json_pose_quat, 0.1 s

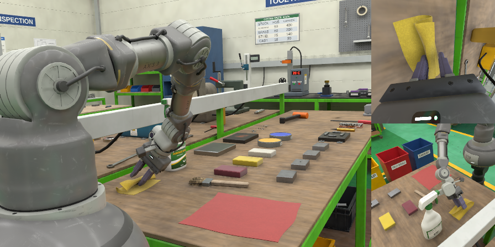R 566 287 877, -7 66 -75, -7 74 67, 29. Camera -303 -473 1213, 83 54 -14, 54 -84 -5
{"arm": {"position": [0.566, 0.287, 0.877], "rotation": [0.019, 0.044, -0.933, -0.355], "gripper": 0.029}}

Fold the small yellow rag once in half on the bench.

{"arm": {"gripper": 0.033}}
